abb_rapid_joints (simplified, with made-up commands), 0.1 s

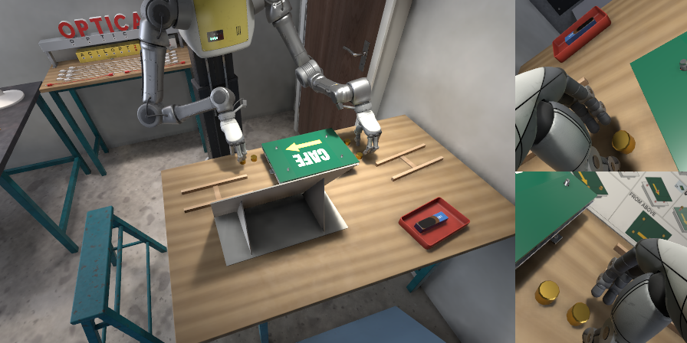R joints 10 26 -51 123 -10 -92 65, 473 -132 50, 0 0 -100, 99 -14 0, 37, tips 14 24 134, 25 77 136, 7 77 135, -11 43 71. L joints 22 20 -9 89 15 -71 14, 694 323 49, 0 -1 -100, -100 2 0, 38, tips 14 -24 134, 25 -78 136, 7 -77 135, -11 -44 72. Torso joints 829. Base. Camera 1281 -440 819, -63 30 -71, 47 88 -4
T_ROB_R: MoveAbsJ [9.7,25.8,-51.4,123.5,-10.3,-92.4,64.9], v10, fine, tool0;
T_ROB_R: g_MoveTo 37.2;
T_ROB_R: Set_thumb [14.1,23.8,134.3];
T_ROB_R: Set_index [25.2,77.2,135.7];
T_ROB_R: Set_middle [6.5,77.1,135.2];
T_ROB_R: Set_ring [-10.9,43.3,71.4];
T_ROB_L: MoveAbsJ [22.3,19.6,-8.5,89.2,15.2,-70.9,14.1], v10, fine, tool0;
T_ROB_L: g_MoveTo 37.6;
T_ROB_L: Set_thumb [14.1,-23.7,134.1];
T_ROB_L: Set_index [25.4,-77.8,135.6];
T_ROB_L: Set_middle [6.5,-77.0,135.3];
T_ROB_L: Set_ring [-10.6,-43.5,71.6];
Set_torso [829.4];
Set_base [0.0,0.0,0.0];

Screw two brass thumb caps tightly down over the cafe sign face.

T_ROB_R: MoveAbsJ [9.7,24.9,-52.0,120.7,-11.1,-90.5,65.5], v150, fine, tool0;
T_ROB_R: g_MoveTo 27.9;
T_ROB_R: Set_thumb [14.6,28.7,133.8];
T_ROB_R: Set_index [25.2,74.2,135.2];
T_ROB_R: Set_middle [6.6,75.2,134.7];
T_ROB_R: Set_ring [-10.9,43.3,71.5];
T_ROB_L: MoveAbsJ [22.6,18.6,-9.5,86.9,13.8,-69.2,14.5], v100, fine, tool0;
T_ROB_L: g_MoveTo 30.1;
T_ROB_L: Set_thumb [14.1,-27.1,133.6];
T_ROB_L: Set_index [25.4,-75.4,135.1];
T_ROB_L: Set_middle [6.5,-75.0,134.8];
T_ROB_L: Set_ring [-10.6,-43.5,71.0];
Set_base [0.0,-0.1,0.0];
